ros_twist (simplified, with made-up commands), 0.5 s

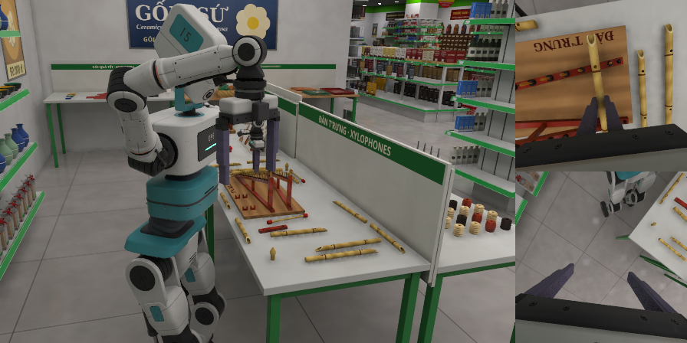R 420 -429 447, 0 0 -100, 50 87 0, 128. L 102 686 70, 0 0 -100, -55 84 0, 17. Base. Camera 688 -1266 739, -27 91 -31, 96 29 2

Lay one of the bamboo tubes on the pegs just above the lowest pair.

right_twist: {linear: {x: 0.000, y: 0.000, z: 0.000}, angular: {x: 0.00, y: 0.00, z: 0.00}}
right_gripper: {position: 0.128}
left_twist: {linear: {x: 0.000, y: 0.000, z: 0.000}, angular: {x: 0.00, y: 0.00, z: 0.00}}
left_gripper: {position: 0.032}
cmd_vel: {linear: {x: 0.000, y: 0.000}, angular: {z: 0.000}}
